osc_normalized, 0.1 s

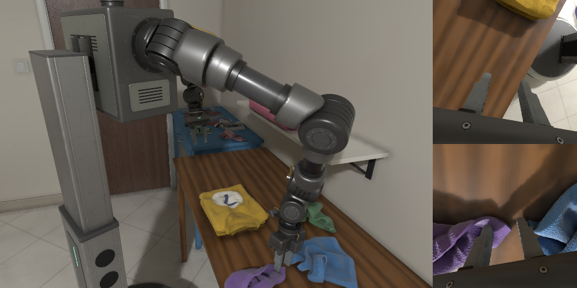R 287 -479 22, -7 1 -100, 99 -12 -7, 35. L 436 104 222, -5 -26 -97, -98 19 0, 40. Base. Camera -319 -829 699, 63 68 -38, 74 -67 1

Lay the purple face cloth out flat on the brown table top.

[0.000, 0.000, 0.000, 0.000, 0.000, 0.000, 0.36, 0.000, 0.000, 0.000, 0.000, 0.000, 0.000, 0.27, 0.000, 0.000, 0.000]
